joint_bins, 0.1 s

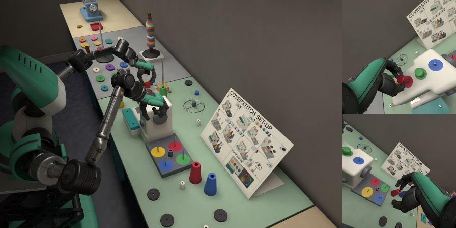R joints 150 58 -87 97 91 -94 38, 558 -259 325, 1 0 -100, 100 0 1, 37, tips 15 21 124, 24 73 126, 7 73 125, -10 41 65, -21 39 60. L joints 131 22 -75 78 73 -95 53, 638 46 276, 0 0 -100, -100 0 0, 21, tips 14 -28 124, 23 -65 125, 6 -63 125, -10 -43 56, -22 -42 51. Torso joints 89. Base. Camera 288 -1046 1008, 31 71 -63, 92 -40 0

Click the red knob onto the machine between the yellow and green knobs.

128 128 128 128 128 128 128 99 128 128 128 128 128 128 128 128 128 128 128 128 128 128 128 127 129 128 130 127 128 129 16 128 128 128 128 128 128 128 128 128 128 128 128 128 128 128 128 128 128 128
